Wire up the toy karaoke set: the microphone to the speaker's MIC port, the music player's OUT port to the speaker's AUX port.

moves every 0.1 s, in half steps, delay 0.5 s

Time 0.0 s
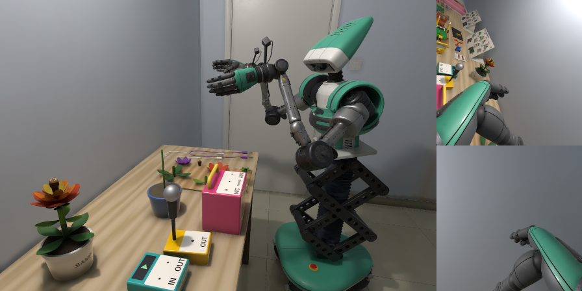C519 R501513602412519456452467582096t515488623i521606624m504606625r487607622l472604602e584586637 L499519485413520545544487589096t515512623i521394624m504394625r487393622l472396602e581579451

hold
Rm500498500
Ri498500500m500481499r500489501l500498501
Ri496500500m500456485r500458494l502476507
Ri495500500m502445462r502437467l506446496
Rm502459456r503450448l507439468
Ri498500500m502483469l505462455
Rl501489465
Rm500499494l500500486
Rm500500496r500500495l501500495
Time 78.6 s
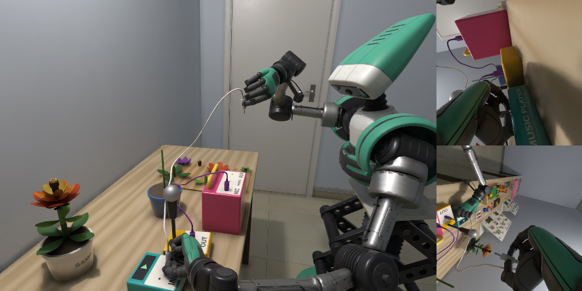C519 R515530430412547501499500400001t517534606i519555608m507545562r490543555l478542551e567551522 L469620374415545527478516404000t514464605i518442610m507455562r490456555l478458551e581609359

Lt502501501m500501507r500503505l501501503
Lt502500500m500500506r500501507l501500505
Lr500501505
Ll500500504
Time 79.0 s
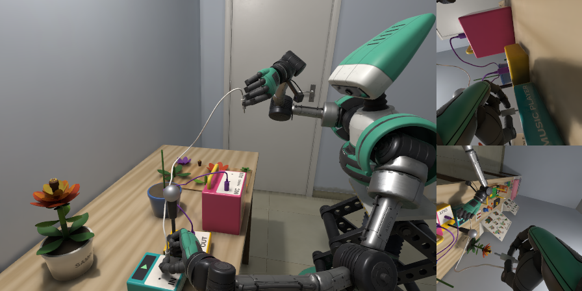C519 R515530430412547501499500400001t517534606i519555608m507545562r490543555l478542551e567551522 L467616375415544527478516404009t515469605i518435609m507456565r490458557l478460552e579607358

Lt500497500i500503499m500500501r500500502
Lt500495500i501506499
Li501505500
Li500505500
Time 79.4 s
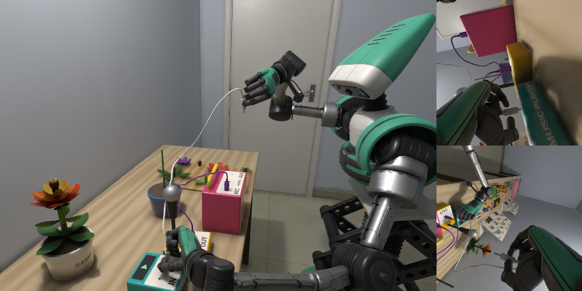C519 R515530430412547501499500400001t517534606i519555608m507545562r490543555l478542551e567551522 L467615375415544527478516404010t517470606i517435608m507457573r490460564l479461557e579607358

Li500505500
Lt500499500i500501500
Lt501500498i501503498r500500499
Lt501492495i502509494m500500498r500500497l500500498
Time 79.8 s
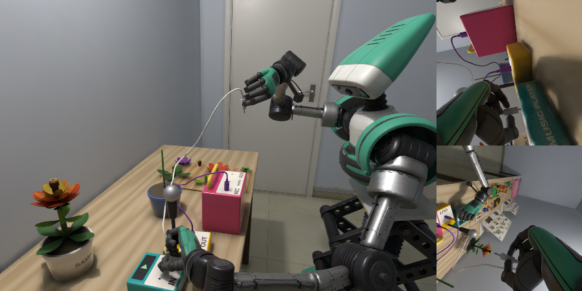C519 R515530430412547501499500400001t517534606i519555608m507545562r490543555l478542551e567551522 L467616375415544527478516404003t517466606i518439608m507457574r490460566l479461559e579607358

Lt502486492i503514491m500500497l501500497
Lt502484492i503516491m500500497r500500497
Lt502484491m500500497r500500497l501499497
L500504500t502483491m500500497r500500497
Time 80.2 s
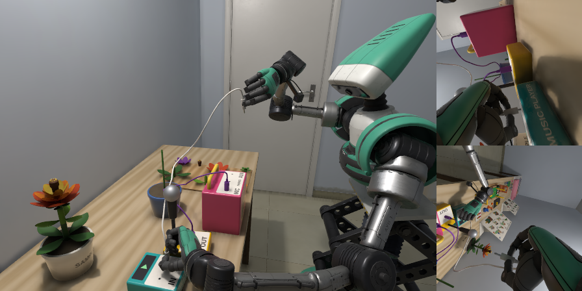C519 R515530430412547501499500400001t517534606i519555608m507545562r490543555l478542551e567551522 L467615375415544527478516404002t517466606i518442608m507457574r490460566l479461559e579607358

L500510500m500500497r500500497l500500498
L498514500m500500497r500500497l500500498
L498516500
L498520498m500500497r499499498l500499498
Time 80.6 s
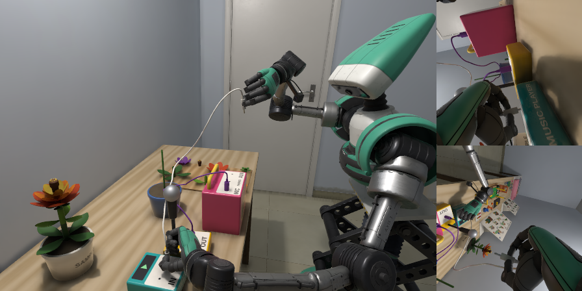C519 R515530430412547501499500400001t517534606i519555608m507545562r490543555l478542551e567551522 L467615375415544527478516404000t518465606i519444607m507457570r491460562l479460556e579607358

L498524498
L498526498
L496528498t504485491m500499498r500499499l500499499
L496526498
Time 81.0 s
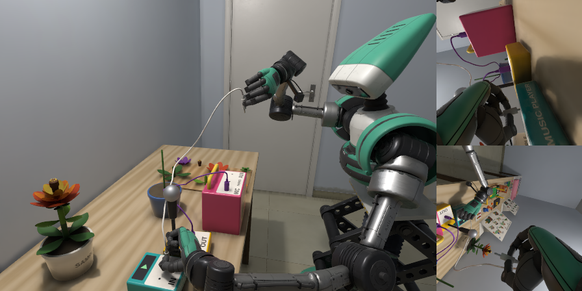C519 R516530430412547501499500400001t517534606i519555608m507545562r490543555l478542551e567551522 L467616375414544527478516404000t516465606i519444607m507457566r491460559l479460553e579607359

hold
Lm500499499r500499499l500500499
hold
hold
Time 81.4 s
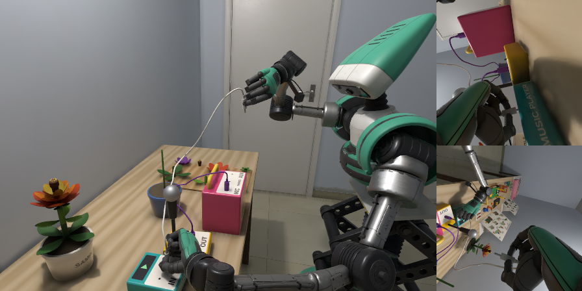C519 R516530430412547501499500400001t517534606i519555608m507545562r490543555l478542551e567551522 L467618375414544527477516404000t515464605i519444607m507456564r490459557l479459552e579607359

L498514498t504489494i502512493r500499500
L498510500t502496498i501505498r500499500
L500508500t500501500i499500500r500501500
R498502500 L500504500i498499500r500501500
R499518512 Lt500502501i499499500
R500536526500500502500 L502500500t500503500i500498499
R498554536500502502500 L516498497t500506501i499494499m500501502r500500502l500500501e517502489
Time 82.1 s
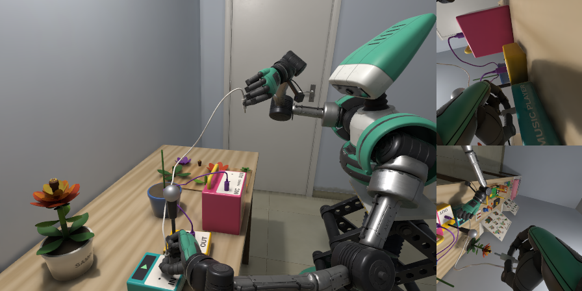C519 R516530430412547501499500400001t517534606i519555608m507545562r490543555l478542551e567551522 L467618375414544527478516404000t516464605i521443607m507455562r490458556l478458551e579608359

R498566540500502502500 L535494490t501509502i498489500m500502506r500500504l500501503
R498574540500502504500t501508496i502490494 L553488483t502507502i499492501m500501508r500501503l501502506
R496578540500504504500t501510495i503489493r500500501 L565478480t502503500m500501507r500501506l500501504
R492580538500504504500t501512493i503487491e527548546 L571458478t501501499m499500506
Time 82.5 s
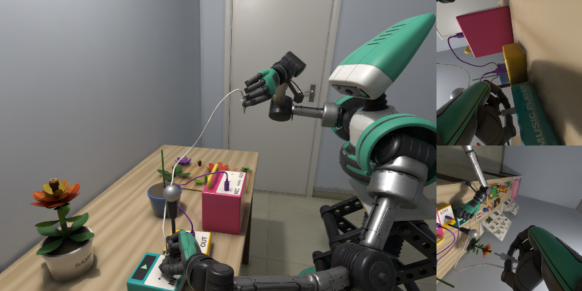C519 R515532432412547501499500400001t517534606i519555608m507545562r490543555l478542551e567555525 L467618375415545527478516404003t515466605i519441607m507455562r490458556l478458551e580608359

R488580531502504504500t501514492i503486490 L573438478500502500500r500500504l500500502
R486578527t501513493i503487491 L569424480
R487574521500502502500t500511494i502488492r500500499 L561418482r500500502
R487568517500502502500t500507497i502491495 L553430485m500500501l501500502
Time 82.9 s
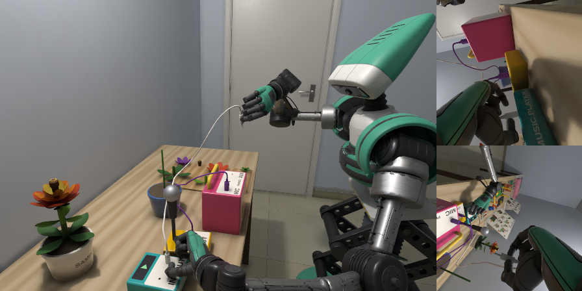C519 R515547440410544502498500400001t517534606i519555608m507545562r490543555l478542551e572566535 L475616372414544527478516404016t516474607i517431607m507457569r490459560l478460555e589610355

R485558511500502502500 L543448487
R488544505i499492495 L525472491
R490532503t501508496 Ll500501501
R494518502
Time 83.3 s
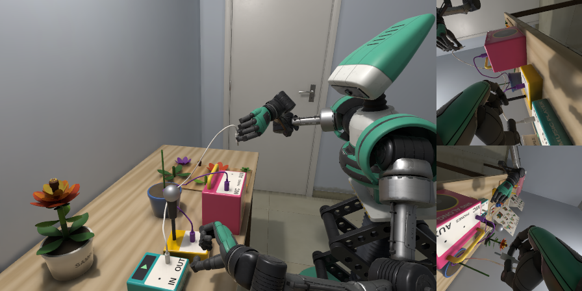C519 R512564447409542505495500400000t517535606i519555608m507545562r490543556l478542551e578576543 L490603368414544527478515404016t517475606i517431608m506457574r490459565l478460557e600610350

hold
hold
hold
hold
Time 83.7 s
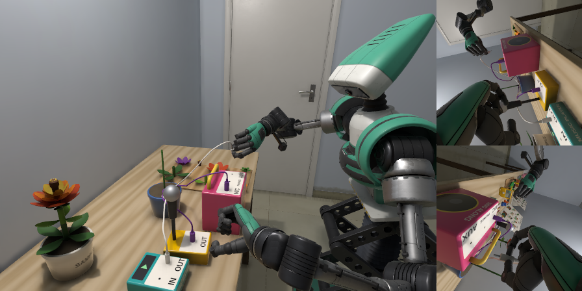C519 R509575449409541505494500400001t517534607i519555608m507545562r490543555l478542551e581582544 L498593365415544527477516404016t517475606i517431608m506457574r490460566l479460559e602609348

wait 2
R502498500
hold
R500498500
hold
R500502500
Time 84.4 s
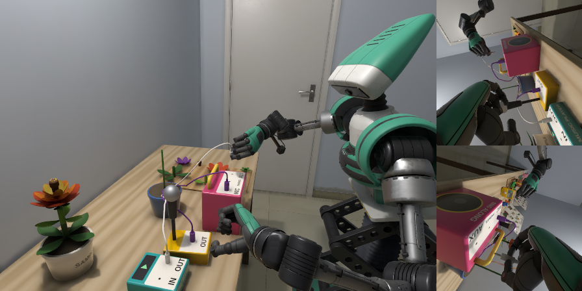C519 R509577449409541505494500400001t517534607i519555608m507545562r490543555l478542551e581582544 L498594365415544527477516404016t517475606i517431608m506457574r490460566l479461560e602609348

R502512498500500502500
R502524496
R502532496500500502500
R502530498
R502526500
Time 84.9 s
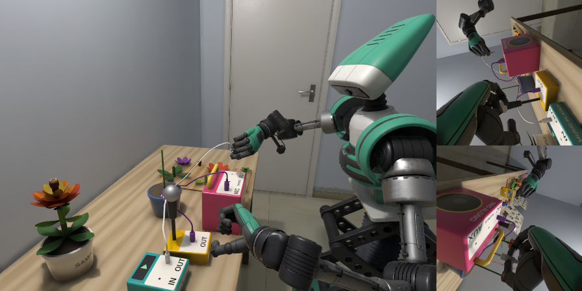C519 R509577449409541505494500400001t517534607i519555608m507545562r490543555l478542551e581582544 L498594365415544527477516404016t517475606i517431608m506457574r490460566l479461560e602609348

R502518500
hold
hold
R500500500
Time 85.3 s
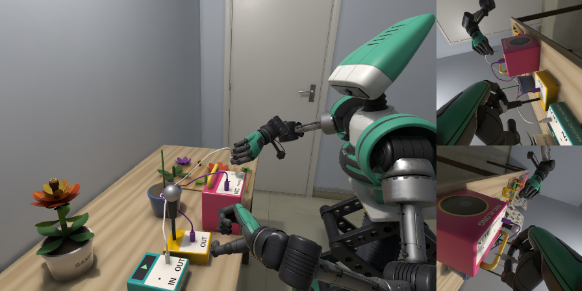C519 R509583448408540505494500400001t517534607i519555608m507545562r490543555l478542551e583586544 L498594365415544527477516404016t517475606i517431608m506457574r490460566l479461560e602609348

hold
hold
hold
R502504498
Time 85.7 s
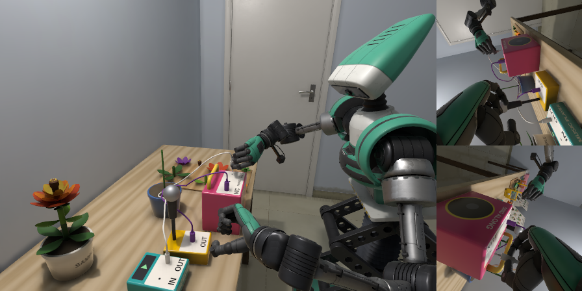C519 R509585448408540505494500400001t517534607i519555608m507545562r490543555l478542551e584587544 L498594365415544527477516404016t517475606i517431608m506457574r490460566l479461560e602609348

R504510498
R502510500
R500508500
R500506500
R500506500
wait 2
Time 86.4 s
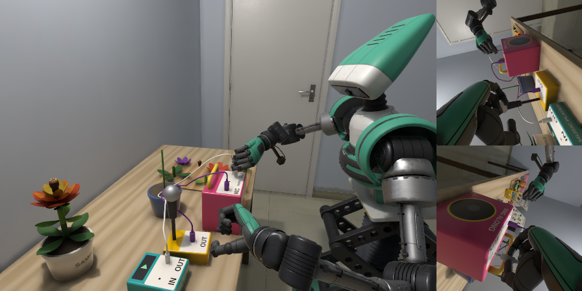C519 R509587448408540505494500400001t517534607i519555608m507545562r490543555l478542551e585588544 L498594365415544527477516404016t517475606i517431608m506457574r490460566l479461560e602609348

R502502500
Rt501510495i502490493
Rt502512494i503489492
Rt502513493i503487491
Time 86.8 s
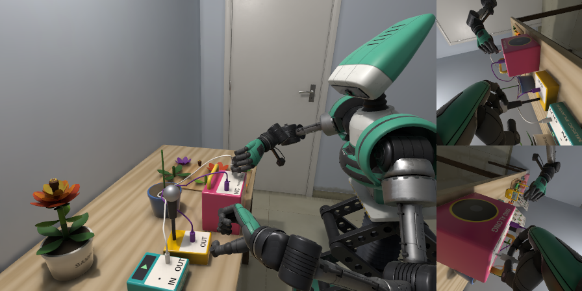C519 R509588448408540505494500400001t517534607i519555608m507545562r490543555l478542551e585589544 L498594365415544527477516404016t517475606i517431608m506457574r490460566l479461560e602609348

Rt503516491i504485489
R500504502496500504500t503518490i504484488
R502506502492500508500
R504510502487500509500t503517490
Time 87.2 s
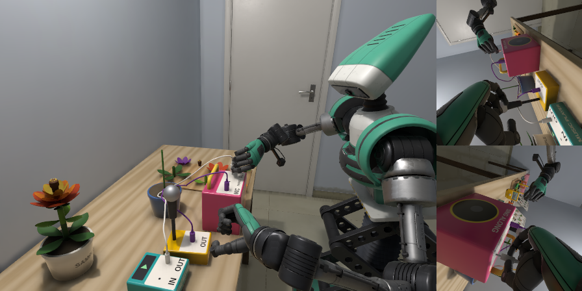C519 R510588448408540505494500400001t517534606i519555608m507545562r490543555l478542551e585589544 L498594365415544527477516404016t517475606i517431608m506457574r490460566l479461560e602609348

R502512504489500509500
R500514504494500506500
R500516502
R500520502
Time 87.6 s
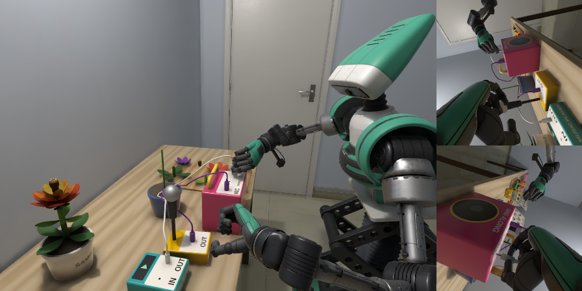C519 R510588449407538504494497400001t517534606i519555608m507545562r490543555l478542551e587590545 L498593365415544527477516404016t517475606i517431608m506457574r490460566l479461560e602609348

R500524504
R498526504
R498528502
R500526502
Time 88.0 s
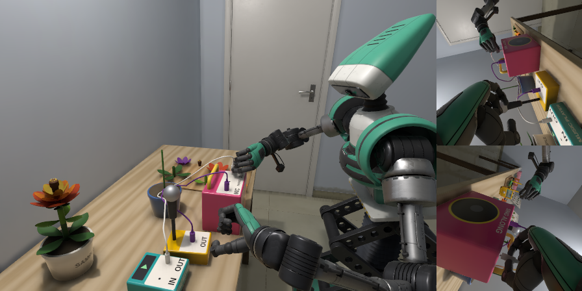C519 R510589449406533502495491401000t516535606i519555608m507545562r490543555l478542551e590594546 L498593365415544527477516404016t517475606i517431608m506457574r490460566l479461560e602609348

hold
hold
R500514502t503508496i502491495
R500510502t500500499i500499500
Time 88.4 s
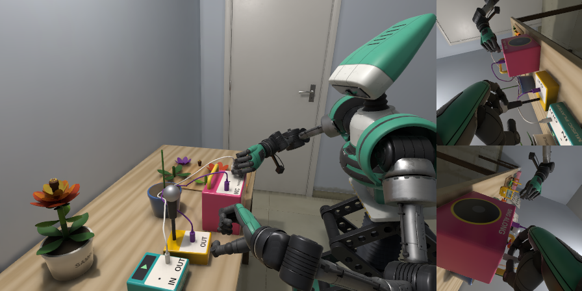C519 R510591449406533502495491401000t514536605i519556608m507545562r490543555l478542551e591595546 L498593365415544527477516404016t517475606i517431608m506457574r490460566l479461560e602609348

R500506502t500499500i500501500
R500500502t500498500i499501500
Rt500497501i500502500
R502496502t500496501i500502499
R514494501t501492501i499510499m500499504r500498504l500499503
R530492500t502492502i499512499m500499506r500499503
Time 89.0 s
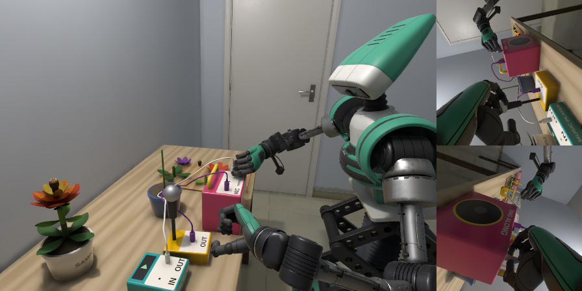C519 R510592449406534502494491401000t514535605i519557609m507545562r490543555l478542551e591595546 L498594365415544527477516404016t517475606i517431608m506457574r490460566l479461560e602609348

R544488501t503495500i499508499m499500507r500498507l501498506
R554480499i500502500m499500506r500499504l500499503
R562466498m500500505l500500503
R562450498m500499504r500500502l500500502
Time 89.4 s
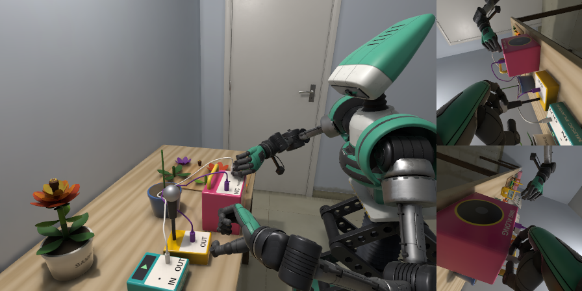C519 R510592449406534503494492401005t514531606i518560608m507545563r490543555l478542551e591595546 L498593365415544527477516404016t517475606i517431608m506457574r490460566l479461560e602609348

R552434499
R538424500m500500501r500500502e472464498
R524418499r500500502l501500501
R516416499
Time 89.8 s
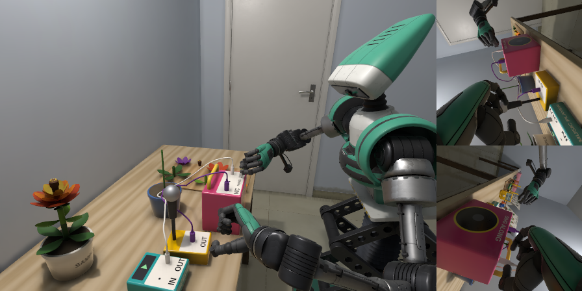C519 R521588449406534502494491401016t517525606i517569607m506544571r490541562l478540556e594596548 L498593365415544528477516404016t517475606i517431608m506457574r490460566l479461560e602609348

R508428498
R502442500l500499501
R500468500r500499501
hold
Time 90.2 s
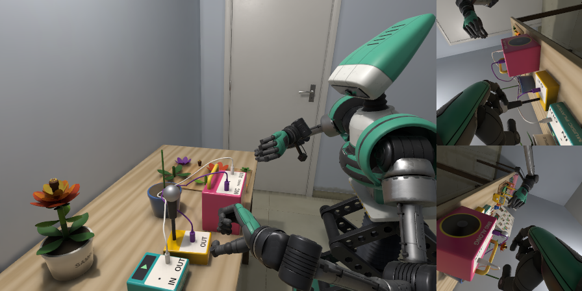C519 R531574449406534502494491401016t517525606i517569608m506543574r490541564l478540558e588590547 L498593365415544528477516404016t517475606i517431608m506457574r490460566l479461560e602609348

hold
hold
hold
hold
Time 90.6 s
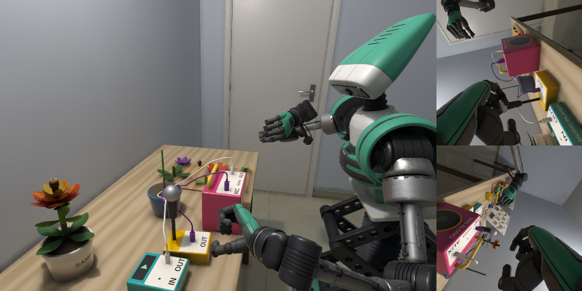C519 R532559449406534502494492401016t517525606i517569608m506543574r490541565l479539559e583583545 L498594365415544527477516404016t517475606i517431608m506457574r490460566l479461560e602609348

hold
hold
hold
hold
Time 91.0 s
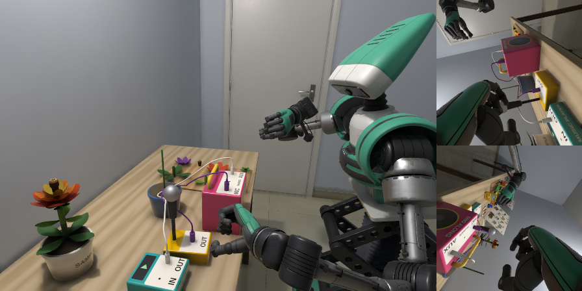C519 R532559449406534502494491401016t517525606i517569608m506543574r490540566l479539560e583583545 L498594365415544527477516404016t517475606i517431608m506457574r490460566l479461560e602609348

hold
hold
hold
hold
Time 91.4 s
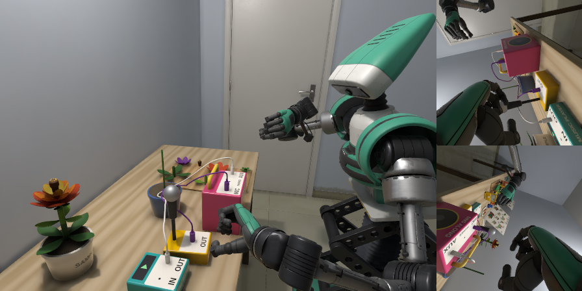C519 R532559449406534502494491401016t517525606i517569608m506543574r490540566l479539560e583583545 L498593365415544527477516404016t517475606i517431608m506457574r490460566l479461560e602609348

hold
hold
hold
R502498500
done
